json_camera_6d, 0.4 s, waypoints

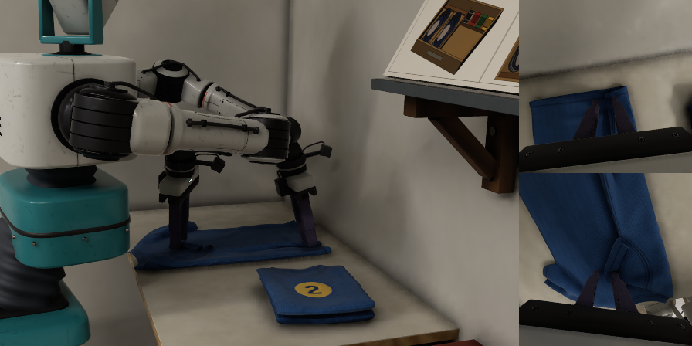R -186 151 1471, -7 91 40, -25 37 -89, 30. L 115 152 1496, 23 93 28, 29 20 -94, 30. Base. Camera 489, 2 -98 -21
{"right": {"position": [-0.186, 0.151, 1.471], "rotation": [0.967, 0.162, -0.198, -0.246, 0.372, -0.895], "gripper": 0.030}, "left": {"position": [0.115, 0.152, 1.496], "rotation": [0.929, -0.296, 0.222, 0.289, 0.204, -0.935], "gripper": 0.030}, "base": [0.000, 0.000, 0.000]}

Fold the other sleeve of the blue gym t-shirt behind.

{"right": {"position": [-0.183, 0.147, 1.482], "rotation": [0.967, 0.162, -0.198, -0.245, 0.374, -0.894], "gripper": 0.030}, "left": {"position": [0.110, 0.148, 1.510], "rotation": [0.929, -0.295, 0.222, 0.289, 0.205, -0.935], "gripper": 0.030}, "base": [0.000, 0.000, 0.000]}
